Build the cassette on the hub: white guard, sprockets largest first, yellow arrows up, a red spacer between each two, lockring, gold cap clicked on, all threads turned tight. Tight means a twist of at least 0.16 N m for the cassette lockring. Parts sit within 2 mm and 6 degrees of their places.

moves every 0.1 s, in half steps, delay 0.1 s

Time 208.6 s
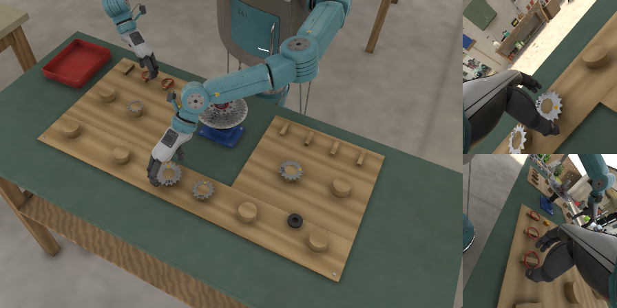C552 R434732519501600499560499420051t515514624i524580626m506580626e409677607 L461728414499600498562502579087t515504624i524402625m506402625e545669456

hold
L500508500
L500516498
L500520498
L498516500
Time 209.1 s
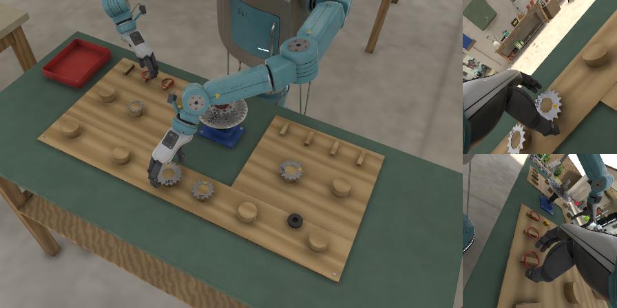C552 R434732519501600499560499420051t515514624i524580626m506580626e409677607 L461730414499600498562502579087t515504624i524402625m506402625e545671457

L498510500
L500504500
hold
Lt500496500i500504500m500502500
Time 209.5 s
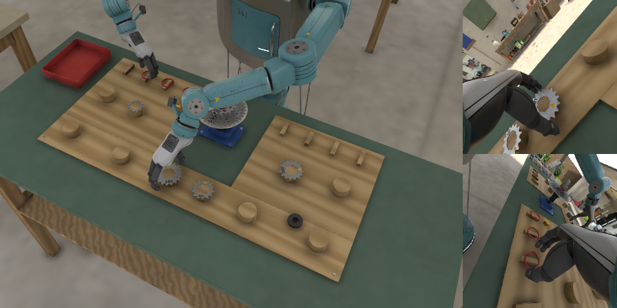C552 R434732519501600499560499420051t515514624i524580626m506580626e409677607 L461732414499600498562502579087t515504624i524402625m506402625e545672457

Lt500494500i500506500m500508500
Lt500494500i500506500m500510500
Lt500494500i500506500m500505500
Lt500498501i500502501m500500499
